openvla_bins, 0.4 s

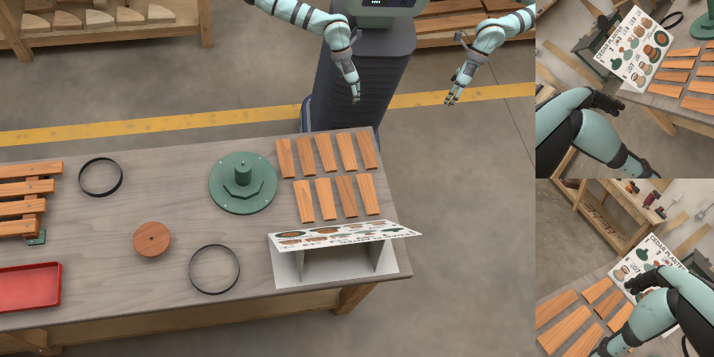R 265 -291 1544, 9 40 91, 35 84 -41, 81, tips 13 -10 103, 18 89 104, 3 90 105. L 594 -286 1559, -17 40 90, 33 -84 43, 81, tips 13 10 103, 18 -89 104, 3 -90 105. Base. Camera 2381, 4 -45 -89

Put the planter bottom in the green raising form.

128 128 128 128 128 128 255 128 128 128 128 128 128 128 128 128 128 128 128 128 128 128 255 128 128 128 128 128 128 128 128 128 130 96 150
